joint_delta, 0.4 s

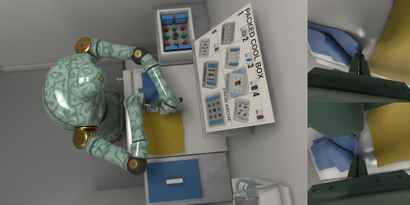R joints 133 30 -99 132 -114 86 -99, 438 -53 53, 28 17 -95, -3 -98 -19, 3. L joints 123 -11 -98 58 -111 132 20, 509 -61 53, -26 19 -95, -2 -98 -19, 4. Torso joints 154. Base. Camera 470 -306 1277, 1 21 -98, 100 -5 0

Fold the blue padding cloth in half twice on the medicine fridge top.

R504500497498505504489526 L499496503493502498499525
